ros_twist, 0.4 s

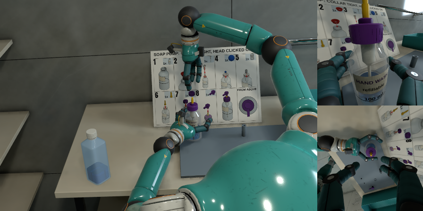R 591 -245 1044, 0 0 -100, 54 -84 0, 49, tips 0 -33 145, 12 33 147, -12 32 147. L 606 -276 884, 37 -93 -3, -93 -37 -10, 76, tips 0 48 145, 12 -46 147, -12 -46 146. Base. Camera -578 674 1768, 73 -48 -48, -58 -81 -7

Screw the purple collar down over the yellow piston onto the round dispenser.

right_twist: {linear: {x: 0.000, y: 0.000, z: 0.000}, angular: {x: 0.00, y: 0.00, z: 0.00}}
right_gripper: {position: 0.049}
right_thumb: {thumb_x: 0.000, thumb_y: 0.000, thumb_z: 0.000}
right_index: {index_x: 0.000, index_y: 0.000, index_z: 0.000}
right_middle: {middle_x: 0.000, middle_y: 0.000, middle_z: 0.000}
left_twist: {linear: {x: -0.014, y: 0.034, z: 0.009}, angular: {x: 0.02, y: 0.10, z: 0.00}}
left_gripper: {position: 0.077}
left_thumb: {thumb_x: 0.000, thumb_y: 0.000, thumb_z: 0.000}
left_index: {index_x: 0.000, index_y: 0.000, index_z: 0.000}
left_middle: {middle_x: 0.000, middle_y: 0.000, middle_z: 0.000}
cmd_vel: {linear: {x: 0.000, y: 0.000}, angular: {z: 0.000}}
